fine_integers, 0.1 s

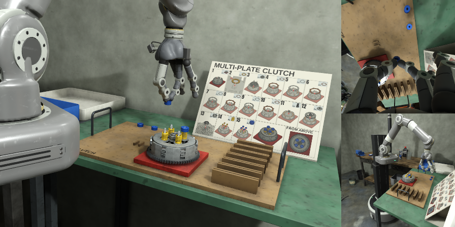R 589 177 168, 1 1 -100, 99 10 1, 0, tips 0 -14 176, 30 98 175, 0 8 178, -30 98 175. Camera -69 -545 360, 66 71 -25, 74 -66 7
58901,17659,16774,21041,23306,209,0,0,-1379,17574,3034,9786,17527,0,847,17821,-3034,9789,17525

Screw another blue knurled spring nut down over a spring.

56754,15551,16761,15399,27414,73,0,0,-466,17188,3034,9565,17624,0,-615,17143,-3034,9568,17622
